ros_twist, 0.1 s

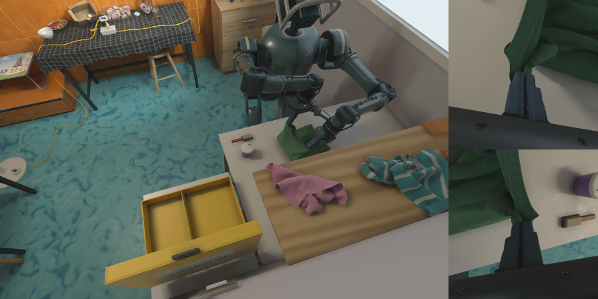R 323 -24 922, 21 -30 -93, 28 -89 35, 3. L 473 27 921, 3 -36 -93, -29 89 -36, 2. Base. Camera 917 -397 1730, -50 3 -86, 11 99 -3

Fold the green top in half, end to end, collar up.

right_twist: {linear: {x: 0.027, y: -0.092, z: 0.001}, angular: {x: -0.07, y: 0.02, z: -0.06}}
right_gripper: {position: 0.000}
left_twist: {linear: {x: 0.024, y: -0.107, z: 0.001}, angular: {x: 0.01, y: 0.01, z: -0.09}}
left_gripper: {position: 0.000}
cmd_vel: {linear: {x: -0.023, y: 0.067}, angular: {z: 0.08}}
